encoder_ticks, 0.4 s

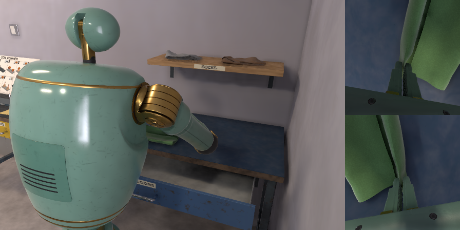R joints 56 19 -51 94 65 -109 -6, 585 -96 826, 41 8 -91, 91 0 41, 5. L joints 63 26 -61 96 71 -103 -2, 585 117 833, 41 -6 -91, -91 -1 -41, 5. Torso joints 266. Base. Camera -543 -535 1390, 86 35 -36, 38 -92 2
2681,2265,1467,3120,2793,811,1983,5,2765,2348,1355,3141,2857,879,2026,5,266,0,0,2048

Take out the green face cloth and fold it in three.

2616,2308,1435,3235,2648,873,2013,4,2698,2396,1329,3272,2696,919,2087,5,266,0,0,2048
